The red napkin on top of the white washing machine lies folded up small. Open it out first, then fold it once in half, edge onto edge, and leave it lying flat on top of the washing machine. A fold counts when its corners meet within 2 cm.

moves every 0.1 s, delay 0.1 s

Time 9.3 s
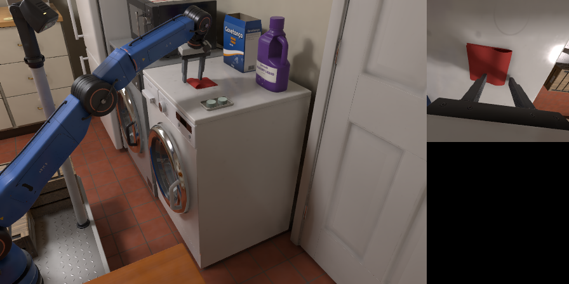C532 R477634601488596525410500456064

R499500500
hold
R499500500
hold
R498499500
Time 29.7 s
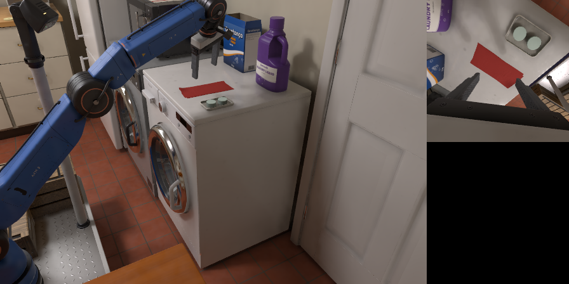C532 R492612570491593535438523425105

R500506506496485491500
R500506506496485491495
R500506506496484491500
R502506506495484491496
R504506505495485492500
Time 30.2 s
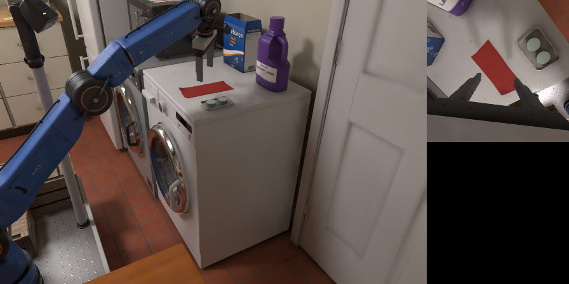C532 R492616573498596527465525410091

R503506506496484492495
R502505506496484492500
R501504507495484492496
R500505508495484492500
R499505507494484492495
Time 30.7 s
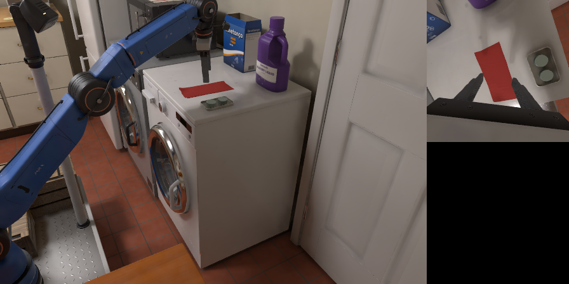C532 R494620577505598520496520402083

R496504506493485493500
R496506507493485494496
R496506507493484495500
R496506507494483495496
R498506507495484495500
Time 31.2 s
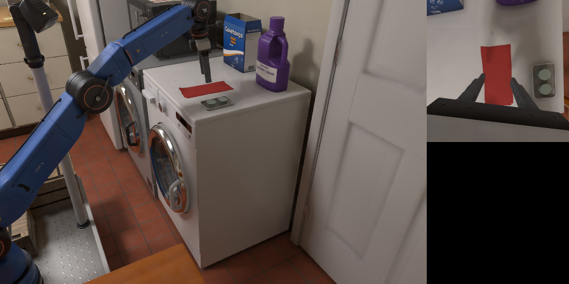C532 R493624580512599511526507404069

R499506506496486496500
R500512505496490498500
R500518503497493500500
R499519502
R499517500499499501500
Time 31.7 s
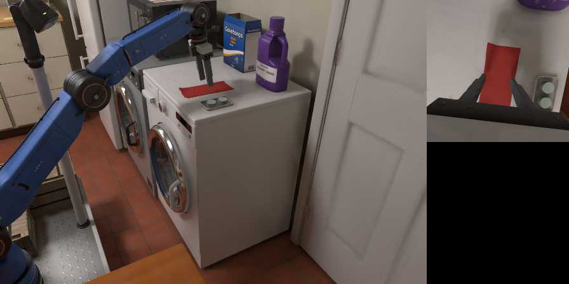C532 R493631583514599507544500410070

R498509500
hold
hold
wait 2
R499499500
hold
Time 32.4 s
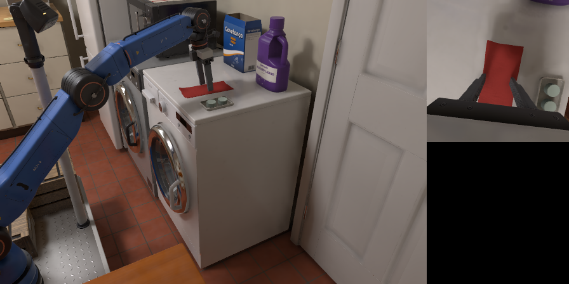C532 R493635583513599506544500410070

R499499500
R499499500
R499500500
hold
R499499500
R499499500
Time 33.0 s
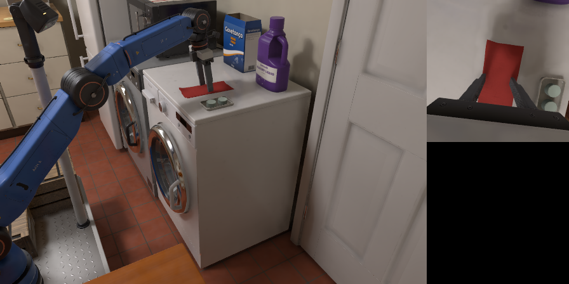C532 R493636583513599506544500410070

R499500500500500500497
hold
R499498500
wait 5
R498499504500500500490
R496499507500500500490
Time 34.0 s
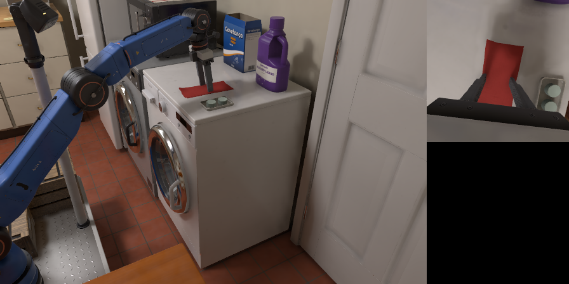C532 R493636583513599506544500410067

R495500508500500500490
R495499508
R495499508500500500490
R495499508500500500490
R495499508500500500490
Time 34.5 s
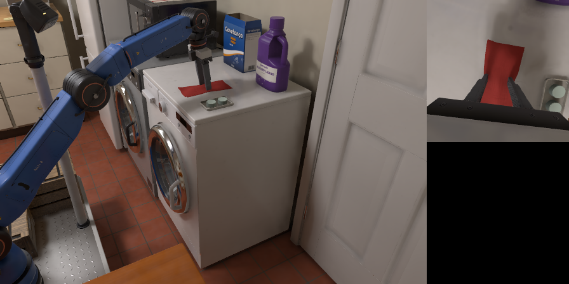C532 R492636586513599506544500410057

R495499508
R496499506500500500490
R498499502500500500490
R499499500500500500490
hold
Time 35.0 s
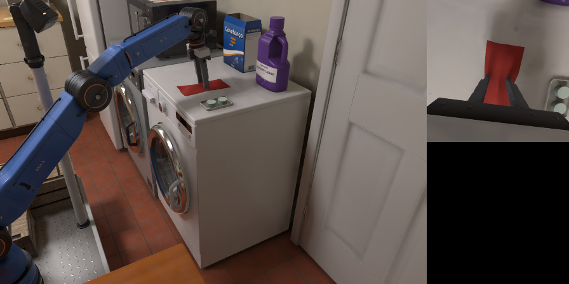C532 R490636589513599506544500410047

R499499500500500500490
R499499500500500500490
R499499500500500500490
R499499500500500500490
R499499500500500500495
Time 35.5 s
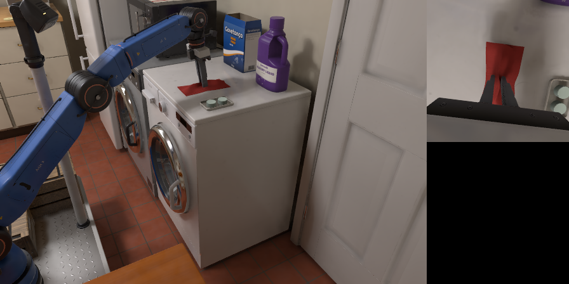C532 R490636589512599506544500410018

hold
R499499499500500500497
R499497499500500499500
R500488499501500498500
R500478498502500497497
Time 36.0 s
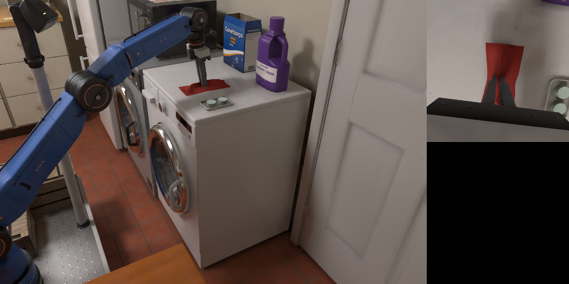C532 R490636589513599506545500410010

R504475489502500498500
R508480480502499500500
R510496479501499502500
R506510485500499503497
R502518492
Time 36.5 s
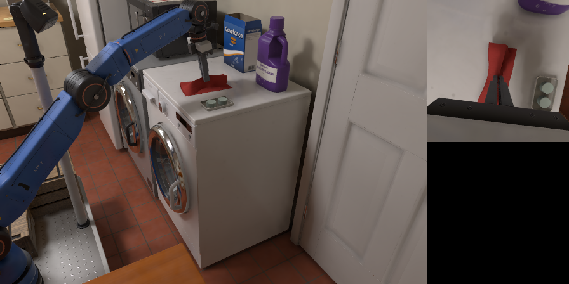C532 R493628583514599509545502411005

R499516497499499501504
R500515501
hold
hold
R498497500
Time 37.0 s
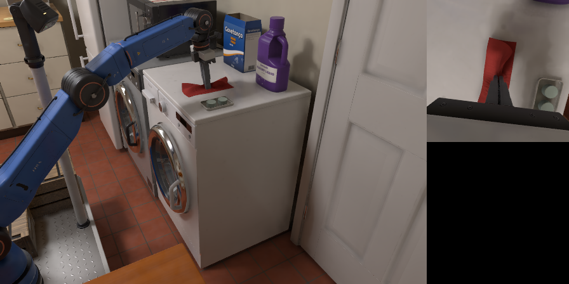C532 R494635581511599508546502411003

hold
hold
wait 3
R499499500
R499500500
hold
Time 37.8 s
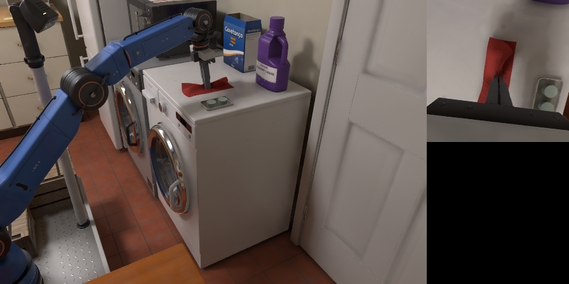C532 R494635581511599508546502411003

hold
R499500500
hold
R499500500
hold
R499500500
R499498500
hold
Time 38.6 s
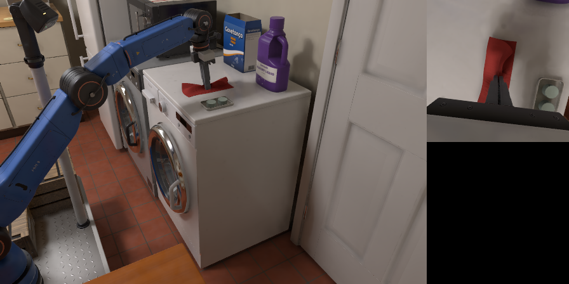C532 R494636581511599508546502411003

hold
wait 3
R498500500500501500500
R498501500500501500521
R499501500
R501501500500500500540
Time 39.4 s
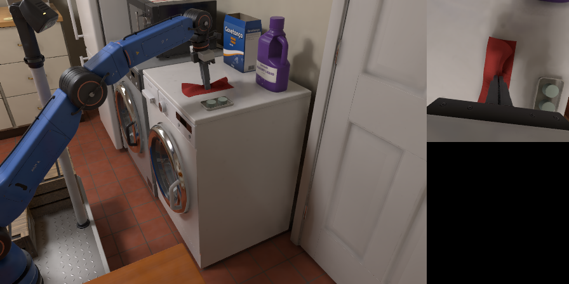C532 R494636580511599508545502411003

R502501499499500500540
R503501498499500500540
R503500499500500500522
R503500499501500500540
R502500499500500500540
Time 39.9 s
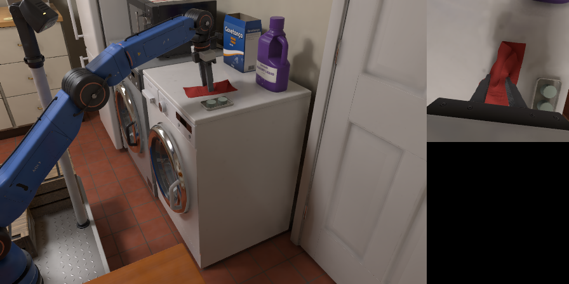C532 R495636580511599508545502411049

R502500498500500500540
R502500499500500500524
R503500498501500500522
R502500499
R502500499
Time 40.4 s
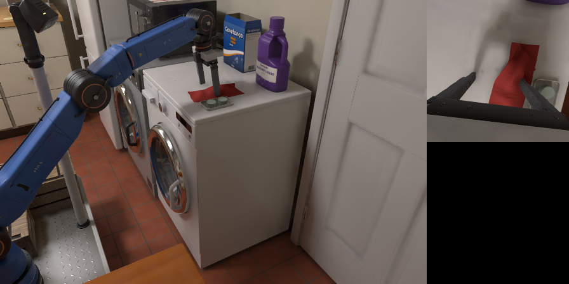C532 R497636579512599507545501411127

R501500500
hold
R500500500
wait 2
R499490500501500499500
R498480500502500498500
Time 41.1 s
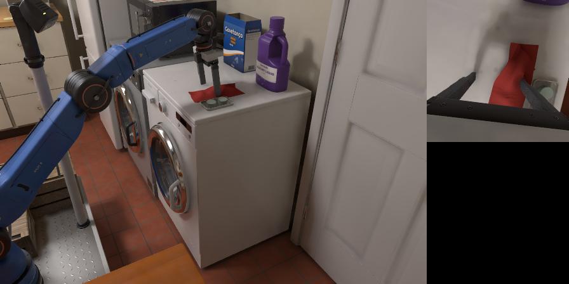C532 R497636579512599507545501411127

R493467499503500498500
R486460498503501498500
R478456498502503499500
R473457497502503499500
R473461497502503500500
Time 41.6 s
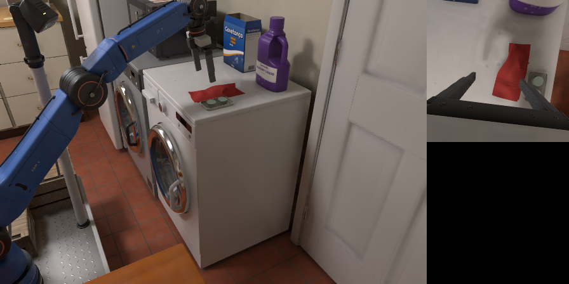C532 R491618578515598511543503410127

R475464497502502500497
R481475499501502500500
R487481498
R492490499500501500500
hold
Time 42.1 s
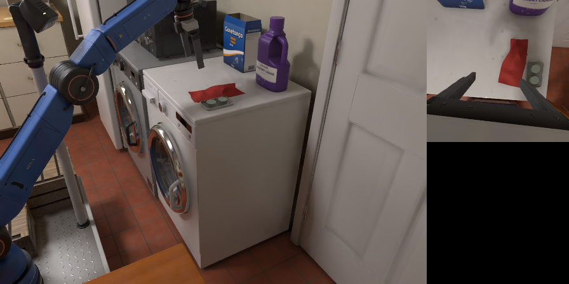C532 R482605577516598512540505409126

hold
hold
R499498500
hold
hold
R505505497499500500491
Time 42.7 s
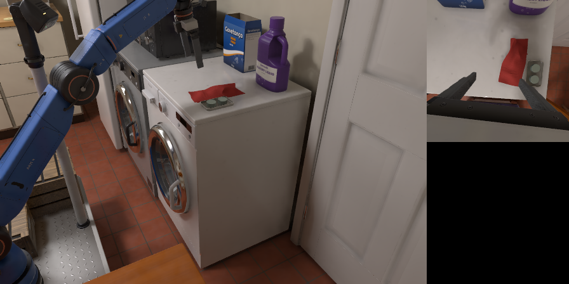C532 R481605577516598512540505408124

R511512494499500501475
R518522491498501501500
R522526489498501501460
R526530487497501501470
R528531486497501501485
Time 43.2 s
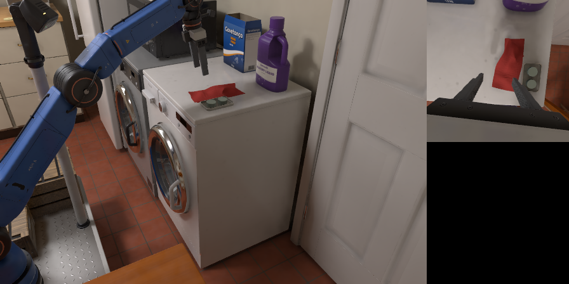C532 R490615573514599510539503408080

R524530488498501501500
R518526492498501501500
R510522494
R505520498
R500516499
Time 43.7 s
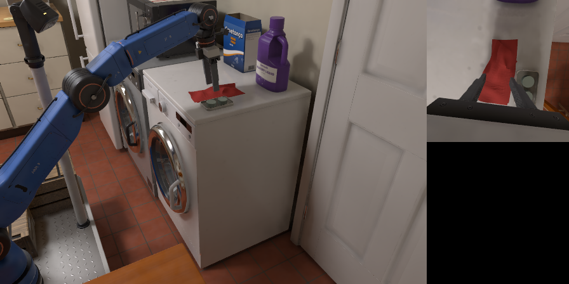C532 R500630568512599506537501407069

R499514500
R498508500
hold
hold
hold
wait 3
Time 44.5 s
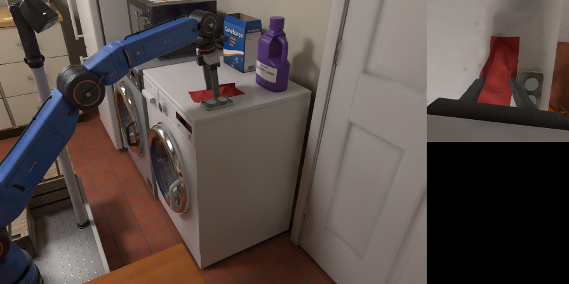C532 R500635567512599506537501407069

R499499500
hold
R499500500
hold
R499499501
R499499501
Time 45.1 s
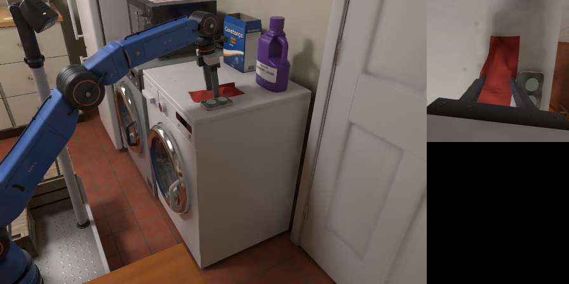C532 R500636567512599506537501407069

hold
R499499500
R499498500
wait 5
R499499501
R498499501500500500490
R497499504500500500490
R497499506500500499490
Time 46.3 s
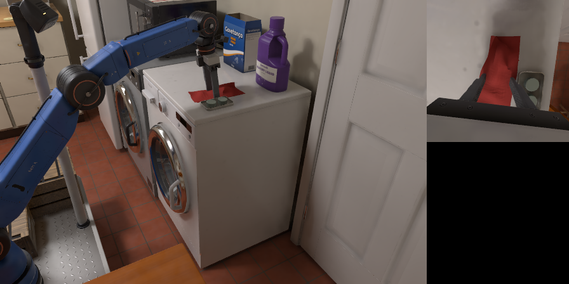C532 R500636568512599506537501407069

R496499508
R496499508500500500490
R496499508500500500490
R496499507500500500490
R496499508
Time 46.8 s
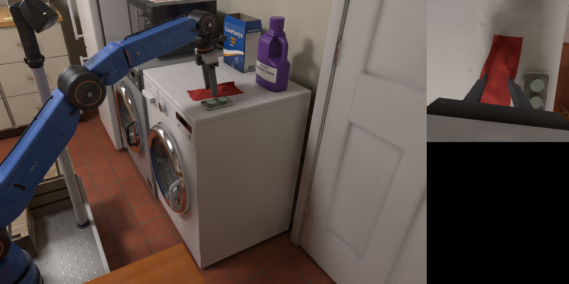C532 R499636571513599505537500407059

R496499508500500500490
R497499505500500500490
R498499502500500500490
R499499500500500500490
R499499500500500500490
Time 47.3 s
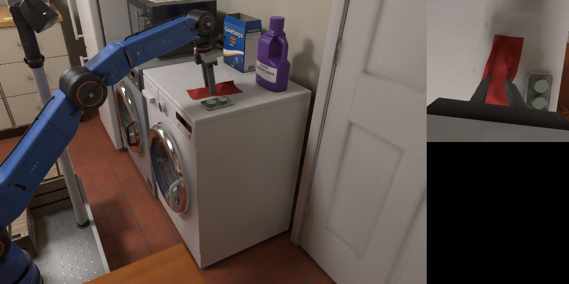C532 R498636574513599505537500407039

R499499500501500500490
R499499500501500500490
R499499500500500500490
R498499500500500500490
R498499500500500500490
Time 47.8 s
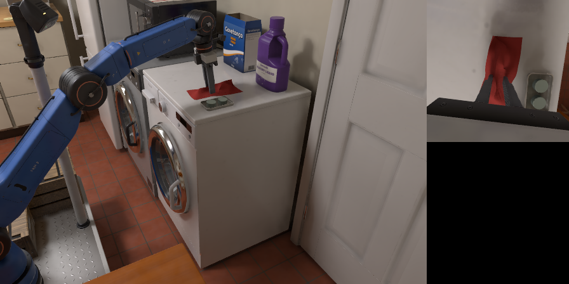C532 R498636574512599506537501407029

R499499500500500500490
hold
hold
R499499501500500500490
R499497501500500500490
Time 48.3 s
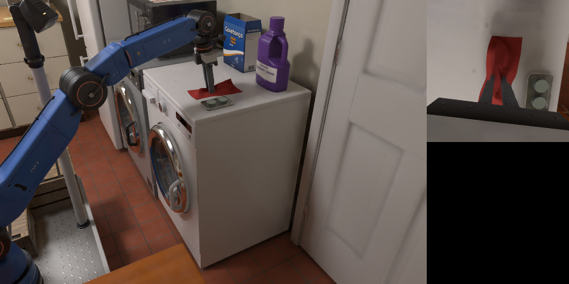C532 R498636574512599506537501407019

R498489502500500499490
R497481503
R496478504500500500491
R497482504
R498489503
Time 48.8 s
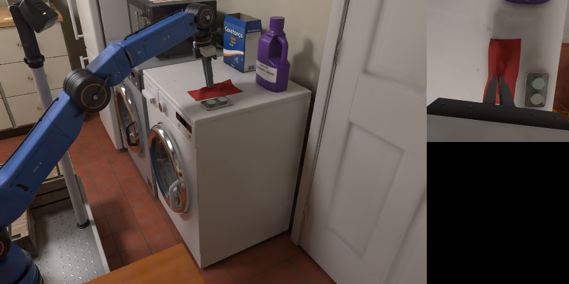C532 R497630575512599506537501407009

hold
hold
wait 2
R505498494500499499500
R511497487501498498500
R517496480502496498500
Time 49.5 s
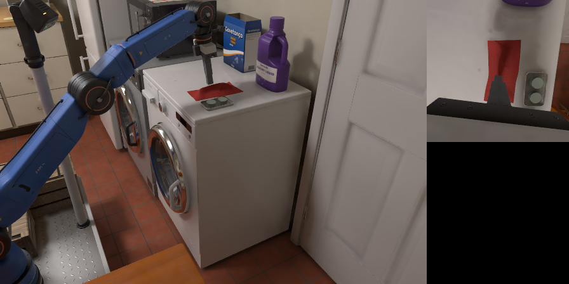C532 R498628575513599506538500407000

R519498478502496498500
R516506482501497498500
R508512490
R502515497
R500514499
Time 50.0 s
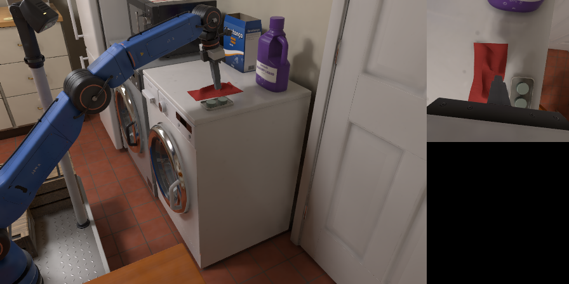C532 R506631566515598509543501410000

R499508500
hold
hold
hold
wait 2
R498497501
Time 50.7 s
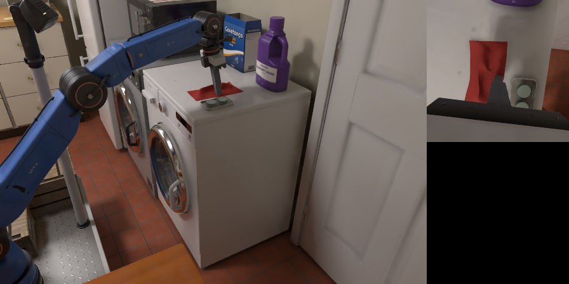C532 R506635565515598509542501409000

hold
hold
R499498501
hold
hold
R499499500
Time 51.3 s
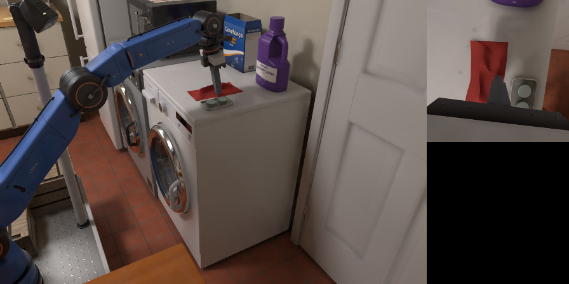C532 R506635566515598509542501409000

hold
R499499500
R499499500
R499500500
hold
hold
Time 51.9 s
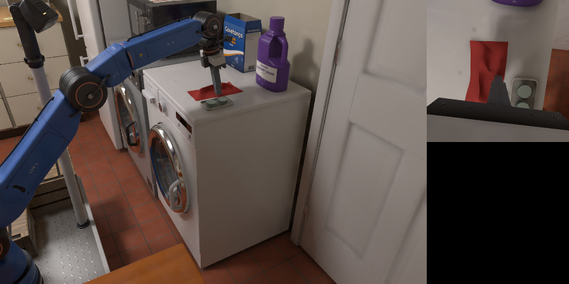C532 R506635566515598509542501409000

R498499500
hold
R499500500
hold
hold
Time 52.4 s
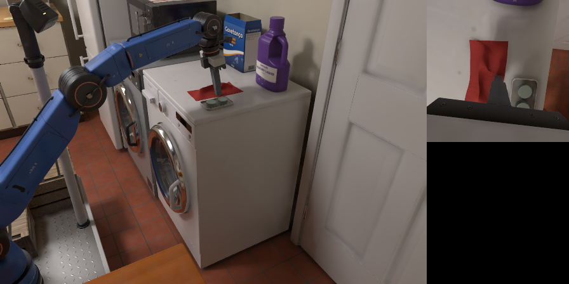C532 R506636566515598509542501409000

hold
R499498501
hold
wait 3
R499500499
R498501499500499500520
